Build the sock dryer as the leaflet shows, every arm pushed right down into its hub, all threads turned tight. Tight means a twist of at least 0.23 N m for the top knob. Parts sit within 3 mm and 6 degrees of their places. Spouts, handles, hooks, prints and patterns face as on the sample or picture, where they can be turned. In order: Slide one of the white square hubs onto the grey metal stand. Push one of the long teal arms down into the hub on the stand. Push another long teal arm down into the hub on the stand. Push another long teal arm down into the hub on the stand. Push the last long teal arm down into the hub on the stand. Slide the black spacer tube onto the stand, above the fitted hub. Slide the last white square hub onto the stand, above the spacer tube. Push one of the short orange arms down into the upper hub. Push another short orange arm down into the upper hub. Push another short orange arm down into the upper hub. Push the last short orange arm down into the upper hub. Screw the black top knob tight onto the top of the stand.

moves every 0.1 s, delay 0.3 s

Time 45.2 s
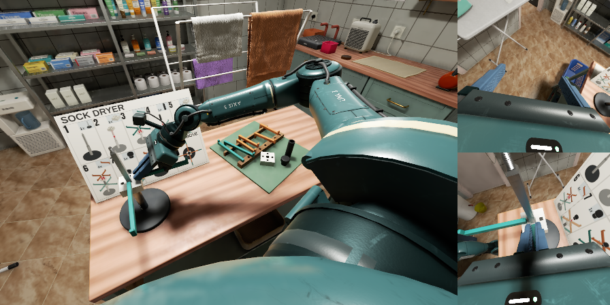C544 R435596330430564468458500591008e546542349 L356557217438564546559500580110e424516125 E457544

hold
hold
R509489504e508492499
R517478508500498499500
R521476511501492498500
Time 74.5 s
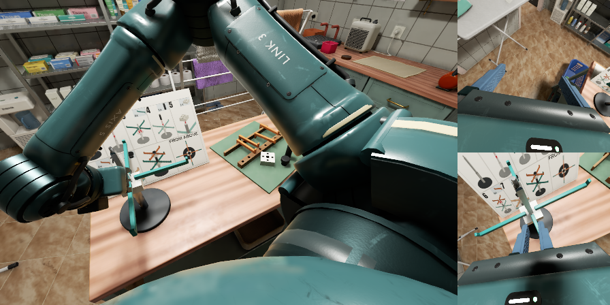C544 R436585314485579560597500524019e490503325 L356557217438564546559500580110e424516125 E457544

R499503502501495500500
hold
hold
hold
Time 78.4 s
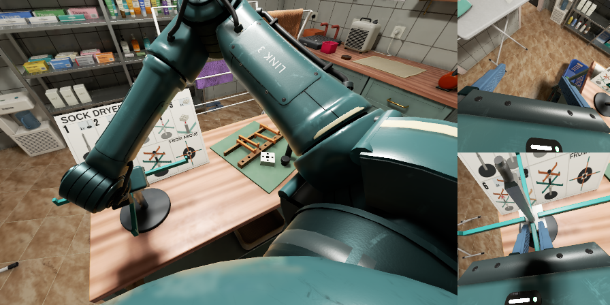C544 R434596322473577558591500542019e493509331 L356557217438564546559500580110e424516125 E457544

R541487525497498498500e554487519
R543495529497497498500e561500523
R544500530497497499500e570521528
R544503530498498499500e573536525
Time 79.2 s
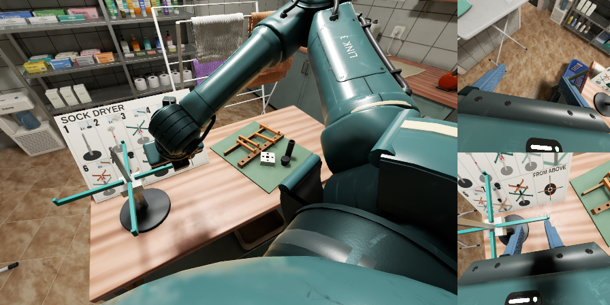C544 R464585337471581551587501549042e534509345 L356557217438564546560500580110e424516125 E457544

R546507527501497500500e571539471
R548508527501498500500e566535462
R546508525501498500500e557533456
R546509524501498501500e551532451
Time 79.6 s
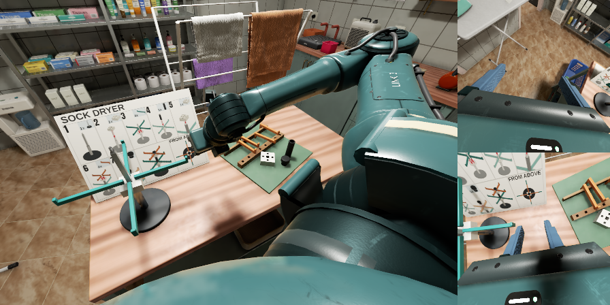C544 R484588350469581549585501552042e568527342 L356557217438564546560500580110e424516125 E457544

R547510522502498501500
R548510522502497501500
R548510521503497501500
R549511520503497502500e521514451
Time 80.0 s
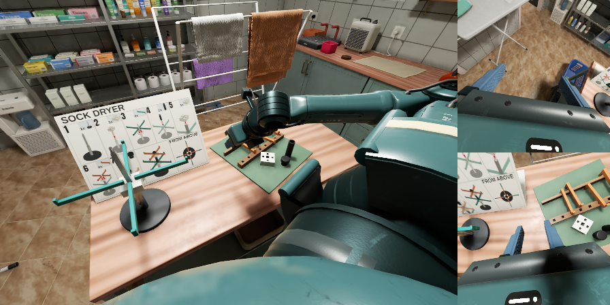C544 R504592361467580550583501555042e594542323 L356557217438564546559500580110e424516125 E457544

R548511519503497502500e515511457
R549512518504497502500e512505461
R549512516505497503500e509501465
R548513515505497503500e506502471
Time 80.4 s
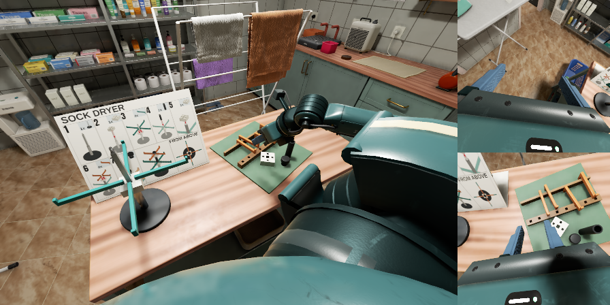C544 R526596370462577551581501559042e607551301 L356557217438564546559500580110e424516125 E457544

R549514515505496504500e503505477
R546516513506495504500e501510480
R535516510506495504500e498516487
R522514508505496503500e496518494
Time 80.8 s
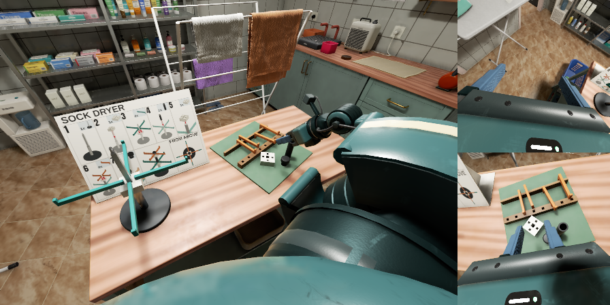C544 R547602377456572554578501563042e611552286 L356557217438564546559500580110e424516125 E457544

R510509504503497502500
R502503501
hold
hold
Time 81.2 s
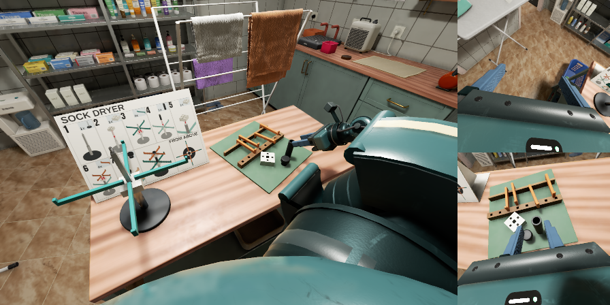C544 R561608381448564556574500567042e610558280 L356557217438564546559500580110e424516125 E457544

R500500500
R500501501
R497508506
R494515511500500499500
R493517512
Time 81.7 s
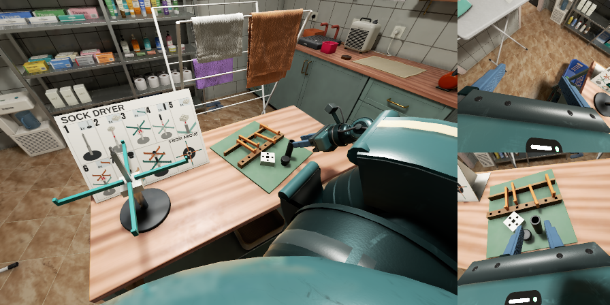C544 R561608381448564556573500568042e610560279 L356557217438564546559500580110e424516125 E457544

R493516509
R493514507
R495512506
R497507503
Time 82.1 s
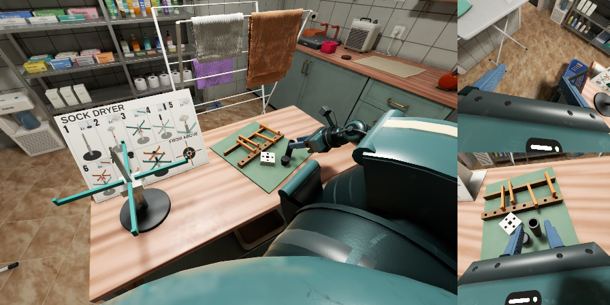C544 R559613385448565556573500568042e609561284 L356557217438564546559500580110e424516125 E457544

hold
hold
R500500500499500500472
hold
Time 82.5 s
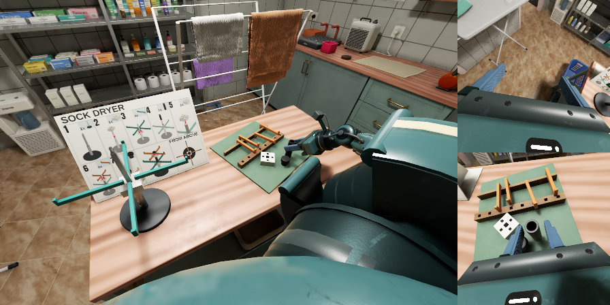C544 R556618388448565556573500568042e608562288 L356557217438564546559500580110e424516125 E457544

R500500500500500500500
hold
hold
hold
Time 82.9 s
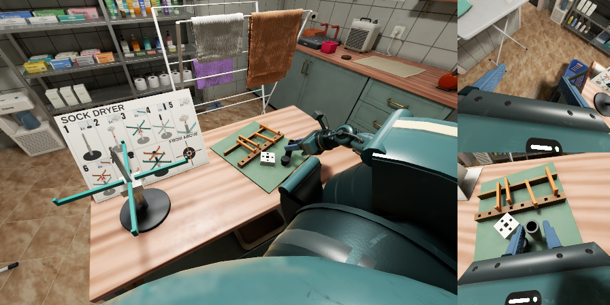C544 R556619388448565556573500568033e608562289 L356557217438564546559500580110e424516125 E457544

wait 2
R500488500e501498498
R498476499500499500500e503494496
R489471494500496500500e503492497
R478472487500492500500
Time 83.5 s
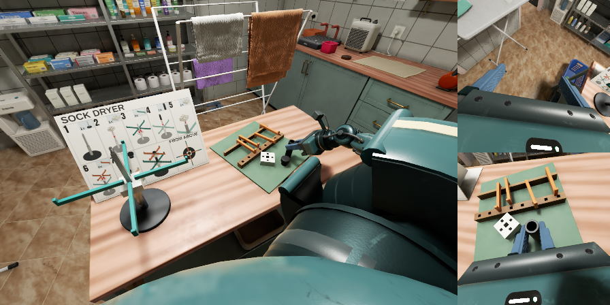C544 R556619388448565556573500568022e608562289 L356557217438564546559500580110e424516125 E457544

R468474481500489500500
R460476476500487501500e501494502
R457476474500486501500e501496502
R456476473500485501500e500495506
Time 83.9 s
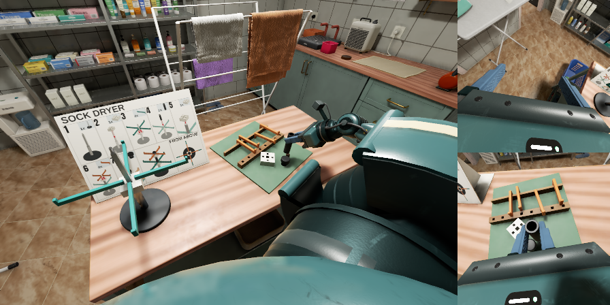C544 R551607385445565553569500572022e609558287 L356557217438564546559500580110e424516125 E457544

R456477473500486500500e499494510
R456478473500486500500e498494514
R457478473499486501500e497494517
R457478473499486501500e496493520
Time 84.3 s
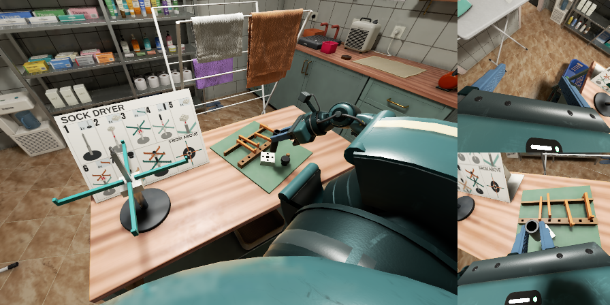C544 R533597373435565540553500585022e610555288 L356557217438564546559500580110e424516125 E457544

R456477473500486500500e493493525
R457477474500487500500e492493527
R457478473500487501500e489491530
R457478473500487501500e486488533
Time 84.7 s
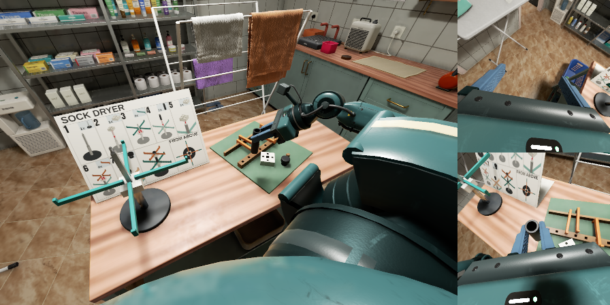C544 R514587361428565525534501594022e608552296 L356557217438564546559500580110e424516125 E457544

R458477473500487501500e482487535
R458477473500486500500
R458478474500486500500
R458477474500487501500
